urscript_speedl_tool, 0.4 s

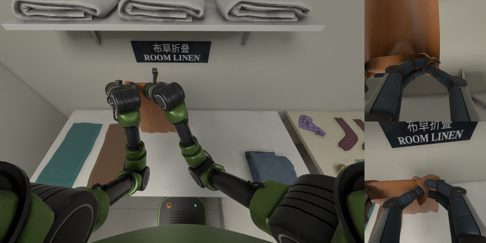R -110 411 491, 0 53 85, 100 0 0, 0, tips 0 -9 142, 12 9 144, -12 6 143. L -252 410 490, 0 53 85, -99 -15 9, 0, tips 0 8 142, 12 -6 143, -12 -7 144. Base. Head 0 55. Camera 1802, 0 82 57, 100 0 0

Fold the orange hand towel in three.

speedl(in_tool([0.000, 0.000, 0.000, 0.00, 0.00, 0.00]), a=5) # right
rq_move(255) # right
set_thumb([0.000, 0.000, 0.000]) # right
set_index([0.000, 0.000, 0.000]) # right
set_middle([0.000, 0.000, 0.000]) # right
speedl(in_tool([0.000, 0.000, 0.000, 0.00, 0.00, 0.00]), a=5) # left
rq_move(255) # left
set_thumb([0.000, 0.000, 0.000]) # left
set_index([0.000, 0.000, 0.000]) # left
set_middle([0.000, 0.000, 0.000]) # left
set_base([0.000, 0.000, 0.000])
set_head([0.00, 0.00])
